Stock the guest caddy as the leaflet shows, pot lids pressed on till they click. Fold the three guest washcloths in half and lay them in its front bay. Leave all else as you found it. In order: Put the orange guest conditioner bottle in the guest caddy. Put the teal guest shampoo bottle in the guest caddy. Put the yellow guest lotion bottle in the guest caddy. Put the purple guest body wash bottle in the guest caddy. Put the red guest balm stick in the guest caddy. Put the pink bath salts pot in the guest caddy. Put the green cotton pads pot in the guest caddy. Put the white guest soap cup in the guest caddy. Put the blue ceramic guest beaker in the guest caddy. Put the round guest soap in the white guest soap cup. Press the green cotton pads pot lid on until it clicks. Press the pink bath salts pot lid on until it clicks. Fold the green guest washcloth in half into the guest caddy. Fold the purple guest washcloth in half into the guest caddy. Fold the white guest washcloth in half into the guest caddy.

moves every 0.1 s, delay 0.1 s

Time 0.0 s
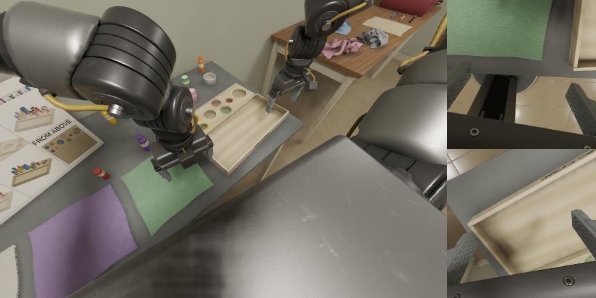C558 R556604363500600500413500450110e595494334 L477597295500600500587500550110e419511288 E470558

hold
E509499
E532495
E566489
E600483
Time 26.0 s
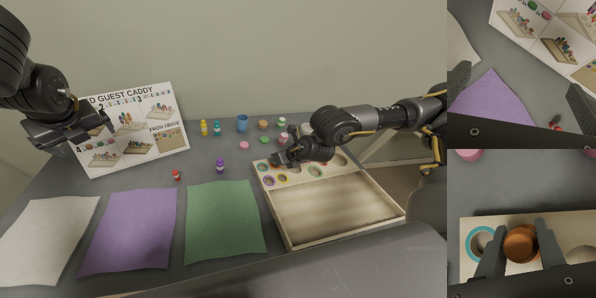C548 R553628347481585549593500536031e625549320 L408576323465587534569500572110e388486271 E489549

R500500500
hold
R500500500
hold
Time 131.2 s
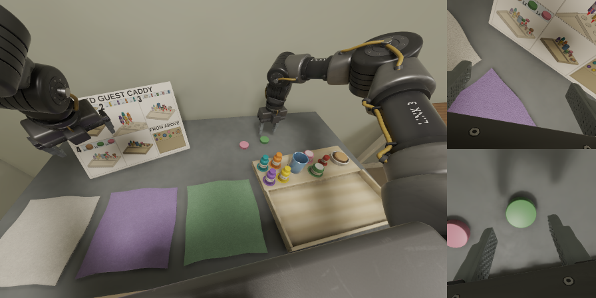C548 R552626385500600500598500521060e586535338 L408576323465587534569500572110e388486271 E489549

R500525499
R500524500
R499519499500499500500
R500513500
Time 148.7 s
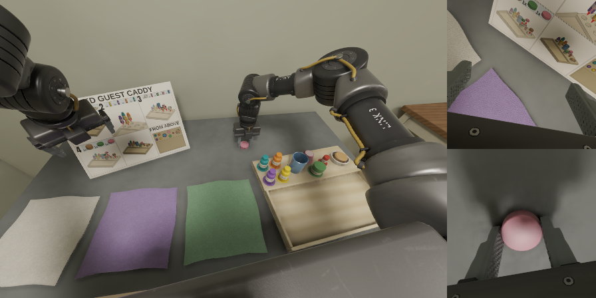C548 R526639376500600501599500512043e569542342 L408576323465587534569500572110e388486271 E489549

R502488499
R503478499
R504470498
R506462497e509473494
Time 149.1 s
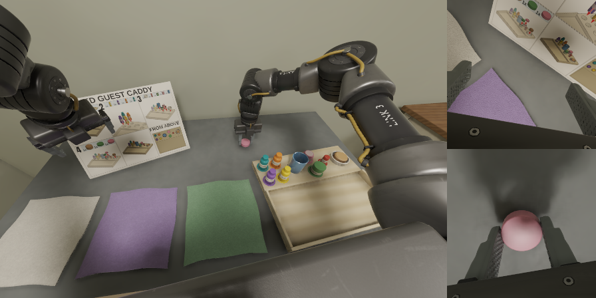C549 R527631376500600501599500512043e572536341 L408576323465587534569500572110e388486271 E489549

R509460496e512470492
R518467492
R528476488499501500500
R538485485
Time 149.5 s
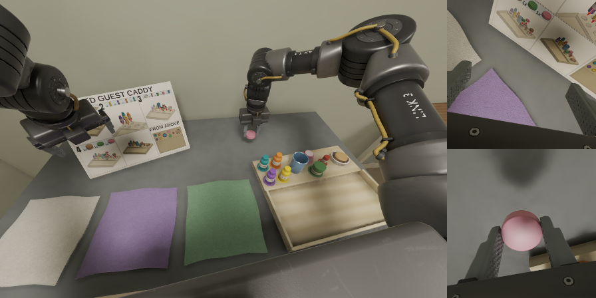C548 R534617373500600501599500511043e581526337 L408576323465587534569500572110e389486271 E489549

R541490484
R543492483
R543492482
R543493482
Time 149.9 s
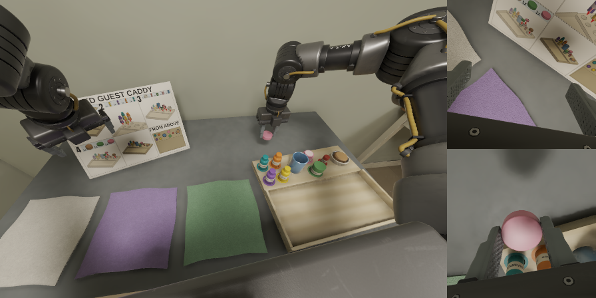C549 R551613366500600501599500511043e598524331 L408576323465587534569500572110e388486271 E489549

R543495482500501500500
R544496483500502500500e539498477
R544498483499503500500e537499476
R543498482499504500500
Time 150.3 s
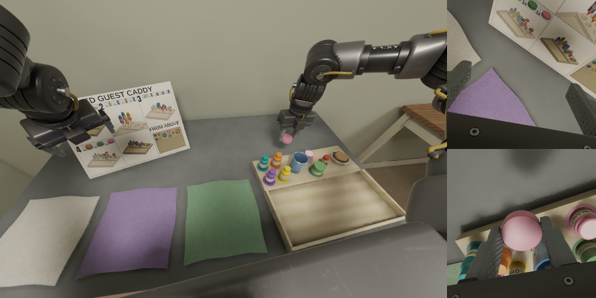C548 R569611359499600501600501509043e615523322 L408576323465587534569500572110e388486271 E489549

R542499482500504500500
R542501483500504500500
R538504485500504499500
R526512490
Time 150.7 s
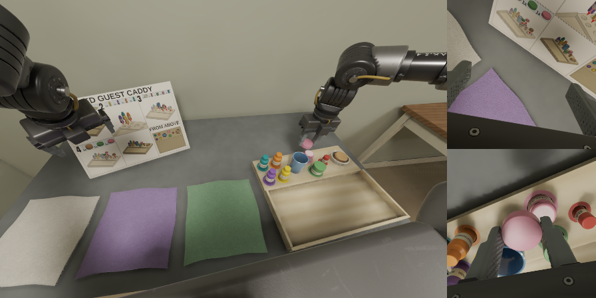C548 R586612352499600501600501503043e629527311 L408576323465587534569500572110e388486271 E489549

R513520495
R504521498499500500500
R501516500
R500509500
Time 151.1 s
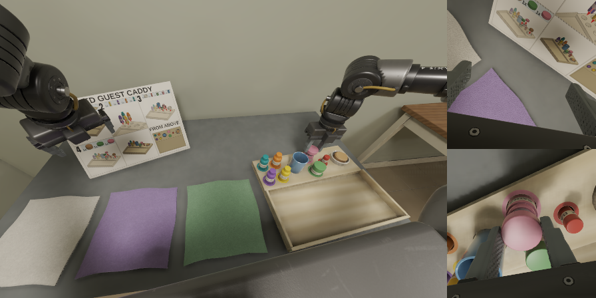C549 R590619350500600500600500502043e631531310 L408576323465587534569500572110e388486271 E489549

hold
hold
hold
hold
hold
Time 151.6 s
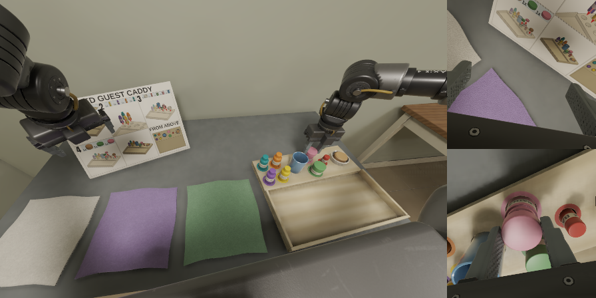C549 R590620350500600500600500502043e631532310 L408576323465587534569500572110e388486271 E489549

R500501500
R500502501
R500503501
R500503501
R500503501
